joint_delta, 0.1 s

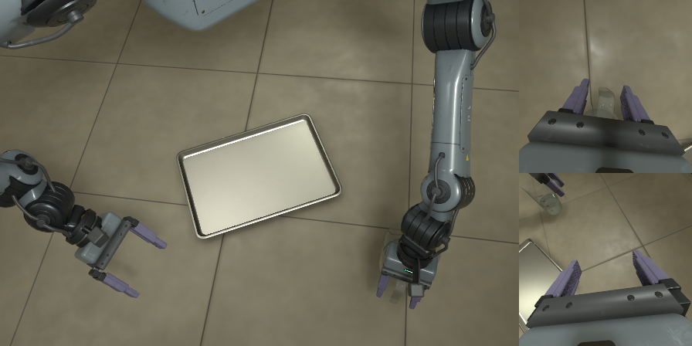R joints -38 77 -60 107 42 4 -141, 140 -370 260, 62 34 -71, 52 -85 5, 94. L joints 25 11 -64 51 -26 -25 -153, 439 25 100, 22 -33 -92, -83 -55 0, 58. Torso joints 57. Base. Camera 538 -275 1139, -43 20 -88, 56 82 -9

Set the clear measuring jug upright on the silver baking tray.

L502497497492502505500500 B500500500
